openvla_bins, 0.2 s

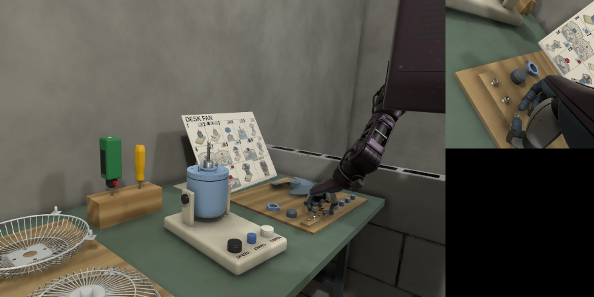R 276 189 868, -1 97 25, -89 -12 43, 5, tips 14 26 90, 15 52 91, 5 36 60, -8 33 54, -18 33 48. Base. Camera 363, 4 -98 -20

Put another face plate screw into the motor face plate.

128 132 129 128 128 128 18 128 128 128 128 128 128 128 128 128 128 128 128 128 128 128 128 128 128
